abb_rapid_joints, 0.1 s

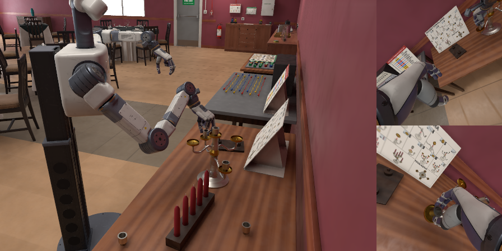R joints 40 5 -46 95 -5 -112 72, 571 -59 182, 0 0 -100, 82 -58 0, 23, tips 13 26 124, 23 65 125, 6 64 126, -11 43 56, -22 42 51. L joints 39 104 -33 120 106 -54 -4, 430 400 373, 0 0 -100, -91 42 0, 55, tips 15 -12 125, 24 -82 125, 6 -82 126, -10 -40 66, -21 -39 59. Torso joints 721. Base. Camera 223 -1291 769, 19 90 -40, 98 -20 2
T_ROB_R: MoveAbsJ [40.2,5.0,-45.8,95.4,-5.3,-112.2,72.1], vmax, fine, tool0;
T_ROB_R: g_MoveTo 23.3;
T_ROB_R: Set_thumb [12.9,26.1,124.4];
T_ROB_R: Set_index [23.4,65.3,125.3];
T_ROB_R: Set_middle [5.6,63.5,125.6];
T_ROB_R: Set_ring [-10.5,43.3,55.7];
T_ROB_R: Set_little [-22.0,41.6,50.7];
T_ROB_L: MoveAbsJ [39.3,104.2,-32.7,119.9,105.8,-54.0,-4.3], vmax, fine, tool0;
T_ROB_L: g_MoveTo 55.3;
T_ROB_L: Set_thumb [14.7,-12.1,124.7];
T_ROB_L: Set_index [24.1,-82.2,125.4];
T_ROB_L: Set_middle [6.4,-82.4,125.6];
T_ROB_L: Set_ring [-10.2,-40.4,66.0];
T_ROB_L: Set_little [-21.2,-39.4,59.2];
Set_torso [721.0];
Set_base [0.0,0.0,0.0];

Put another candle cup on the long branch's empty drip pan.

T_ROB_R: MoveAbsJ [40.4,4.9,-45.8,95.3,-5.3,-112.2,72.1], vmax, fine, tool0;
T_ROB_R: g_MoveTo 29.1;
T_ROB_R: Set_thumb [12.9,22.1,124.4];
T_ROB_R: Set_index [23.4,69.3,125.3];
T_ROB_R: Set_middle [5.6,67.6,125.6];
T_ROB_R: Set_ring [-10.8,43.7,55.4];
T_ROB_R: Set_little [-21.6,41.5,50.7];
T_ROB_L: MoveAbsJ [39.3,104.2,-32.8,119.9,105.7,-54.0,-4.4], vmax, fine, tool0;
T_ROB_L: Set_thumb [14.6,-12.1,124.8];
T_ROB_L: Set_ring [-10.3,-40.3,66.0];
T_ROB_L: Set_little [-21.6,-39.4,58.5];
